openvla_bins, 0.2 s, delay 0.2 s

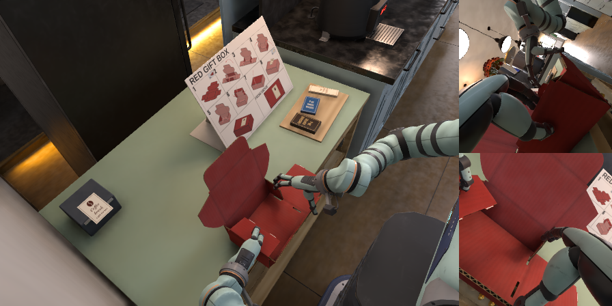R 181 133 892, -11 68 73, -78 -51 37, 81, tips 13 -25 94, 18 101 96, 5 109 92. L 59 232 822, 11 0 99, -48 88 5, 32, tips 13 -16 105, 18 -58 105, 3 -63 105. Base. Camera 853, -7 -62 -78

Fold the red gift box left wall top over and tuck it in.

128 128 128 128 128 128 255 128 128 128 128 128 128 128 128 128 128 128 128 128 128 128 52 128 128 128 128 126 129 128 128 128 128 128 128
